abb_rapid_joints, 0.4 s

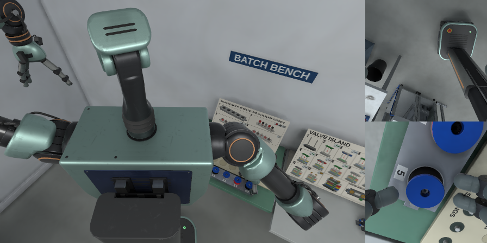R joints -35 47 97 43 -61 6, 224 -468 841, -2 -1 -100, 100 -1 -2, 55, tips 0 -37 135, 12 36 136, -12 36 136. L joints 18 131 117 -46 90 -70, 338 391 1446, 0 0 -100, 0 -100 0, 126, tips 0 75 145, 12 -74 147, -12 -74 147. Torso joints 903. Base. Camera -235 -92 1882, 66 0 -75, 0 -100 1
T_ROB_R: MoveAbsJ [-35.1,46.6,96.5,43.2,-60.9,6.3], vmax, fine, tool0;
T_ROB_R: g_MoveTo 55.5;
T_ROB_R: Set_thumb [0.0,-36.8,134.5];
T_ROB_R: Set_index [11.5,35.5,136.1];
T_ROB_R: Set_middle [-11.5,36.1,136.2];
T_ROB_L: MoveAbsJ [18.0,131.3,116.8,-45.5,89.6,-70.2], vmax, fine, tool0;
T_ROB_L: g_MoveTo 126.1;
T_ROB_L: Set_thumb [0.0,75.2,145.4];
T_ROB_L: Set_index [11.5,-74.1,146.5];
T_ROB_L: Set_middle [-11.5,-74.1,146.5];
Set_torso [902.5];
Set_base [0.0,0.0,0.0];

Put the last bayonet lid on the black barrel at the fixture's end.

T_ROB_R: MoveAbsJ [-40.5,54.5,102.9,46.9,-59.1,13.1], vmax, fine, tool0;
T_ROB_R: g_MoveTo 56.2;
T_ROB_R: Set_thumb [0.0,-36.5,134.3];
T_ROB_R: Set_index [11.5,35.9,136.2];
T_ROB_R: Set_middle [-11.5,36.5,136.3];
Set_base [0.0,0.1,0.0];
